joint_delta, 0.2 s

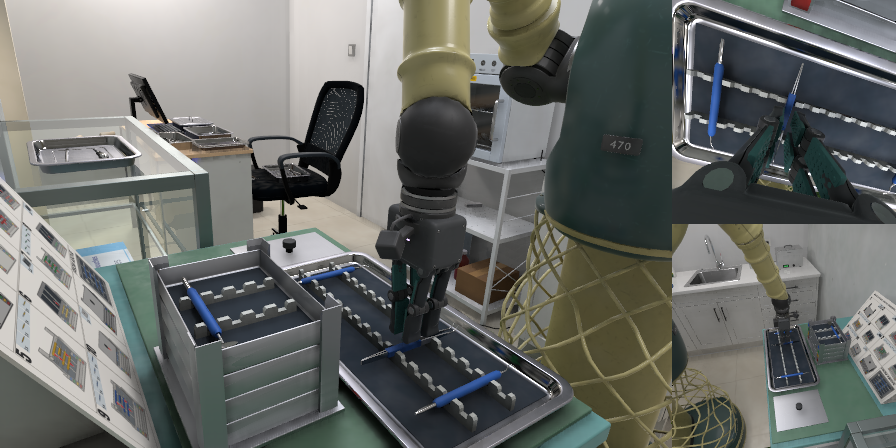R joints 135 2 21 112 -36 -29 57, 686 -61 61, 1 0 -100, -21 -98 0, 12. Torso joints 660. Camera 1110 223 375, -66 -67 -35, -72 69 3

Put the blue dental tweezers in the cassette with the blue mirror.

R489494495497499511501500
